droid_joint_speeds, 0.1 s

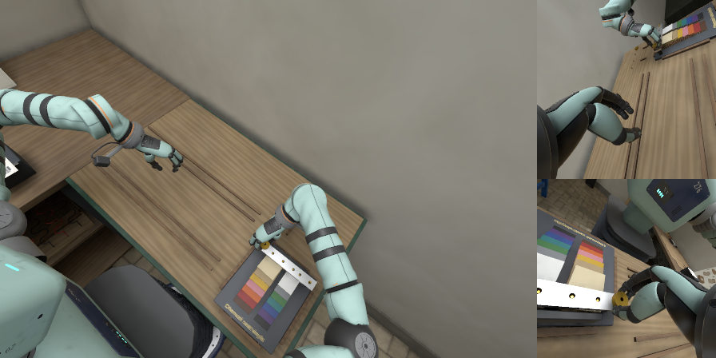R joints 76 47 -62 88 157 -118 -51, 437 -126 925, -3 -4 -100, -85 52 1, 18, tips 12 23 104, 20 54 106, 5 52 105. L joints 52 84 -29 135 107 -75 41, 402 199 1021, 0 0 -100, -71 71 0, 25, tips 13 -21 104, 20 -58 105, 5 -58 105. Torso joints 227. Base. Camera 242 -193 1599, 47 24 -85, 61 -79 11

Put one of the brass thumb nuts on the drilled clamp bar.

[-0.42, 0.53, 0.31, 0.65, -0.91, 1.56, 0.90, 0.79, 0.001, 0.007, 0.011, 0.000, 0.000, 0.000, 0.000, 0.000, 0.000, -0.01, 0.01, 0.00, 0.01, -0.01, 0.01, -0.01, 0.69, 0.000, 0.000, 0.000, 0.000, 0.000, 0.000, 0.000, 0.000, 0.000, 0.002, 0.000, 0.000, 0.00]
